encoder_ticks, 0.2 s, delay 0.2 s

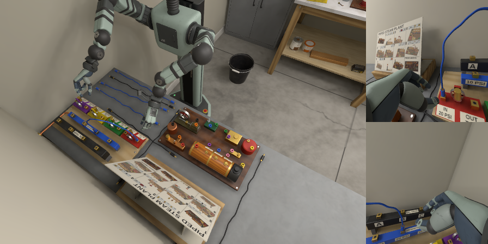R joints 137 2 34 80 35 0 44, 691 -72 288, 46 44 -77, 76 -65 8, 13, tips 12 21 104, 13 57 105, 6 37 62, -9 34 56. L joints 121 30 42 106 41 38 34, 625 186 132, 50 -38 -77, -70 -70 -11, 14, tips 12 -20 105, 13 -58 105, 6 -36 62, -9 -34 56. Torso joints 735. Base. Camera 897 677 994, -40 -32 -86, -57 82 -5
3609,2074,2434,2958,2449,2053,2549,13,12,21,104,13,57,105,6,37,62,-9,34,56,3427,2388,2522,3250,2510,2476,2437,14,12,-20,105,13,-58,105,6,-36,62,-9,-34,56,735,0,0,2048

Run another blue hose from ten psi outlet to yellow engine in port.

3714,2093,2395,3018,2462,1952,2413,13,12,21,104,13,57,105,5,37,62,-9,34,55,3488,2340,2522,3268,2606,2392,2396,14,12,-21,105,13,-58,106,6,-36,62,-9,-34,56,735,0,0,2048
